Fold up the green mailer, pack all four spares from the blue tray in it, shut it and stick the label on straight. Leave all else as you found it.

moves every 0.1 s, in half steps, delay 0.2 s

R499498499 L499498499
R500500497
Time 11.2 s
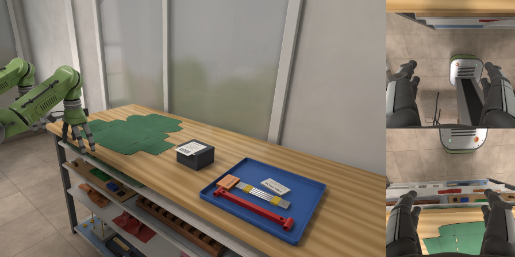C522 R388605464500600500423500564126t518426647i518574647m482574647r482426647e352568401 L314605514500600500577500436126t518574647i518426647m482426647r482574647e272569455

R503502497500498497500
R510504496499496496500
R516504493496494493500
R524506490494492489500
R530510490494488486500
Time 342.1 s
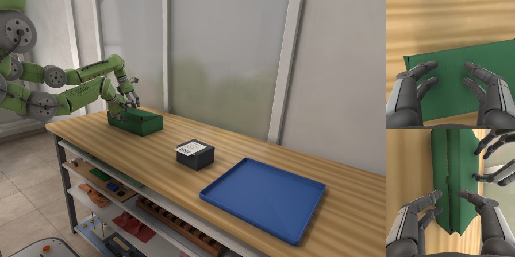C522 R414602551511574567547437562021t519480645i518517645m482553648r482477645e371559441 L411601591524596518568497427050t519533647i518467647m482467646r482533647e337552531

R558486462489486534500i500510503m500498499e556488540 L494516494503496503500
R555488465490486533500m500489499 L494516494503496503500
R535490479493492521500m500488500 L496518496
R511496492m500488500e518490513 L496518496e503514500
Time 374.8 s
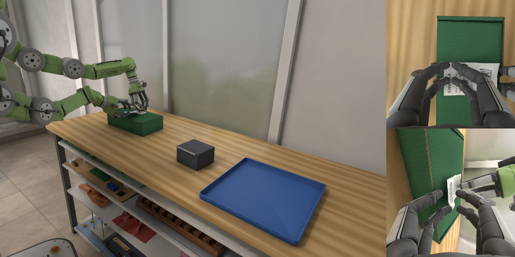C522 R407602564549550572528413541024t519478646i518518647m482520645r482496646e365566444 L426604586530593479441501419003t519509647i518491647m482490647r482509647e352544546

Ri500501500 Lr500502501
Ri500501500
hold
R500502503 Lr500501501
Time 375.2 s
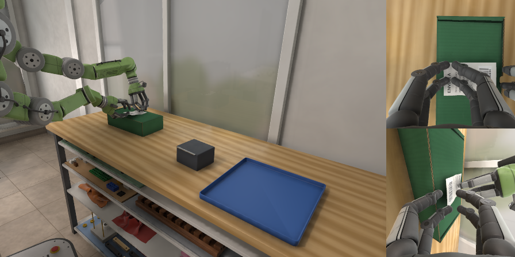C522 R408602564549550572528413541025t518477647i518519647m482521646r482496646e365566444 L426604586530593479441501419003t519509647i518491647m482490647r482509647e352544546

hold
hold
hold
R507494482487502507500 L496514493t500505500i500495500m500486503r500507501
R514488463475504517500 L496506493t500510500i500490500m500480502r500513500
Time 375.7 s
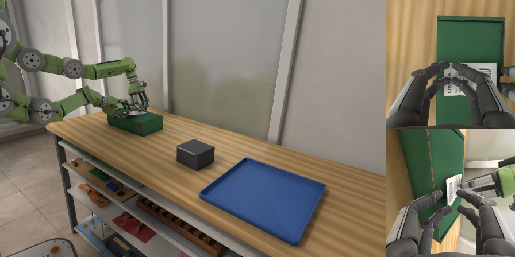C522 R408602565549550572528413541026t518477647i518519647m482521646r482496646e365566444 L426604586530593479441501419003t519509647i518491647m482491646r482509647e352544546

R528482458469502523500 L496498493i500491500m500479502r500515500
R543480460467500521500 L496490493m500480502r500513500
R558482465469500520500 L489486486i500498500m500488501r500503500
R571486469472500520500 L483484477m500501500r500497500
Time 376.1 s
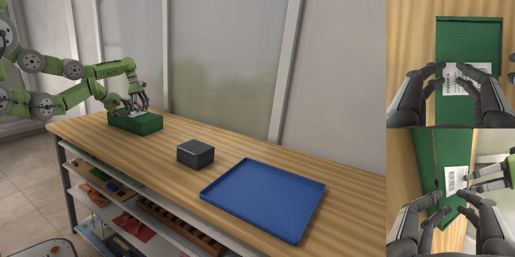C522 R412600558543567561539425554026t518477647i518519647m482521646r482496646e366561444 L425604586530593478441500420020t519518647i518482647m482477647r482521647e351545545

R576488472476500518500 L479488470m500509499
R578488473477500517500 L480490469m500511499
R576488475479500513500 L482496470
R578490476482500510500 L482498470r500499500
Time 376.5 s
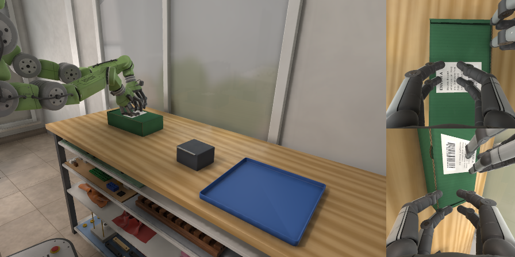C522 R426598551532582547547443567026t518477647i518519647m482521646r482497646e374553450 L422601582530593478441501419022t519519647i518481647m482475648r482520647e348549542

R578490476484502510500 L480502472
R572490476486502511500 L482506473e486524483
R544492485e535470521 L487514482e494518492
R514496492 L494520492e497510497
